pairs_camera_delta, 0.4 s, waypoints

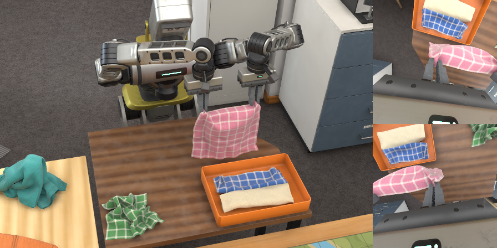R 53 -50 1693, 1 80 59, -96 18 -22, 3. L 220 -76 1729, -1 80 60, -96 15 -22, 9. Base. Camera 2164, 2 -74 -67

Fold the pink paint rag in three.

R: position x=+0 y=+2 z=+0 rotation rx=-0.1 ry=+0.1 rz=+0.3 grip=+1 | L: position x=+1 y=+1 z=+1 rotation rx=+0.0 ry=+0.0 rz=-0.3 grip=-1 | base forward=+0 left=+0 turn_left=+0.0
